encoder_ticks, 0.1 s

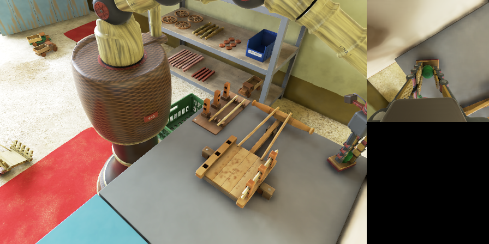R joints -26 66 6 47 0 61 42, 770 359 46, 0 0 -100, -27 -96 0, 28. Torso joints 252. Base. Camera 856 -344 689, -56 43 -71, 61 79 0
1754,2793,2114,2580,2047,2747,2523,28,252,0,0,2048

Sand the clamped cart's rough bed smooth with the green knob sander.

1755,2757,2111,2599,2048,2766,2503,0,252,0,0,2048
